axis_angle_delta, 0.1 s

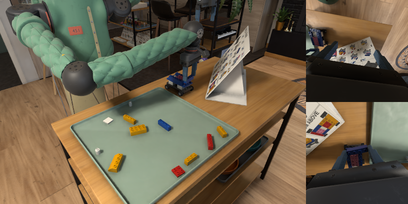R 626 319 116, 0 0 -100, 23 -97 0, 63. L 438 600 300, 0 0 -100, 0 100 0, 110. Base. Camera 1260 -322 558, -69 46 -55, 57 82 -3

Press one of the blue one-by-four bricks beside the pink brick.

right position: -1.4 1.1 0.0; rotation: 0.05 -0.03 -1.00 7.0; gripper: 5.3
left position: 0.0 0.0 0.0; rotation: 0.62 -0.78 -0.05 0.1
base: 0.0 0.0 0.0
